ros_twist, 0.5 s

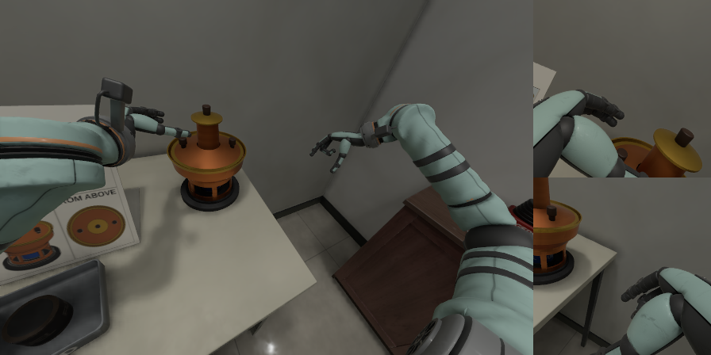R 484 -431 159, -2 47 -88, 100 4 0, 47, tips 13 -1 105, 13 79 106, 6 37 62. L 599 -78 246, 35 -87 -34, -93 -37 0, 76, tips 13 5 104, 18 -83 105, 4 -84 105. Base. Head -32 26. Camera 234 -50 424, 60 -47 -65, -50 -85 16

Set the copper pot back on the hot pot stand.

right_twist: {linear: {x: 0.000, y: 0.000, z: 0.000}, angular: {x: 0.00, y: 0.00, z: 0.00}}
right_gripper: {position: 0.047}
right_thumb: {thumb_x: 0.000, thumb_y: 0.000, thumb_z: 0.000}
right_index: {index_x: 0.000, index_y: 0.000, index_z: 0.000}
right_middle: {middle_x: 0.000, middle_y: 0.000, middle_z: 0.000}
left_twist: {linear: {x: -0.018, y: 0.065, z: 0.040}, angular: {x: 0.00, y: 0.00, z: 0.00}}
left_gripper: {position: 0.075}
left_thumb: {thumb_x: 0.000, thumb_y: 0.000, thumb_z: 0.000}
left_index: {index_x: 0.000, index_y: 0.000, index_z: 0.000}
left_middle: {middle_x: 0.000, middle_y: 0.000, middle_z: 0.000}
cmd_vel: {linear: {x: 0.000, y: 0.000}, angular: {z: 0.000}}
head: {pan: 0.00, tilt: 0.00}
